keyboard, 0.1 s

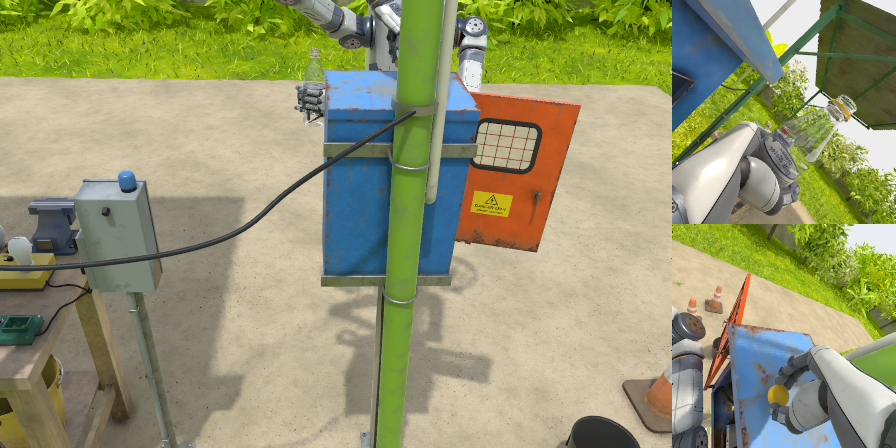R 181 461 1390, 3 100 -1, 80 -3 -61, 23, tips 15 27 124, 25 64 125, 7 66 125, -9 40 58, -21 40 53. L -75 595 1508, -85 -1 52, 51 15 84, 22, tips 16 -23 123, 22 -67 124, 5 -53 125, -12 -57 120, -27 -88 109. Camera 2029, 2 57 82, 100 -3 0

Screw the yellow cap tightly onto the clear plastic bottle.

R> a11 r12 w4 q3 x15 thumb 0 1 0 L> a2 f2 s2 x15 ring 0 -1 1
